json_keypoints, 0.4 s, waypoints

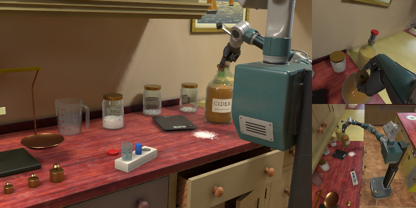R 603 -544 1213, 36 17 -92, 42 -91 0, 24, tips 15 20 124, 15 72 125, 6 45 63, -10 43 56, -22 42 51. Base. Camera -440 976 1452, 68 -69 -24, -71 -71 3
{"arm": {"points": [559.7, -564.2, 1323.1, 594.3, -524.1, 1213.2, 612.6, -563.7, 1213.2], "thumb": [15.1, 19.8, 123.9], "index": [15.2, 72.2, 125.0], "middle": [6.3, 44.8, 62.6], "ring": [-10.0, 43.4, 55.7], "little": [-21.9, 41.9, 51.1]}, "base": [0.0, 0.0, 0.000]}

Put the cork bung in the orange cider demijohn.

{"arm": {"points": [559.3, -563.9, 1311.6, 597.0, -531.0, 1201.6, 609.0, -556.9, 1201.7], "thumb": [16.6, 34.3, 120.9], "index": [17.2, 58.0, 121.9], "middle": [6.3, 44.8, 62.5], "ring": [-10.3, 42.8, 55.8], "little": [-21.5, 42.0, 51.3]}, "base": [0.5, -0.5, 0.000]}
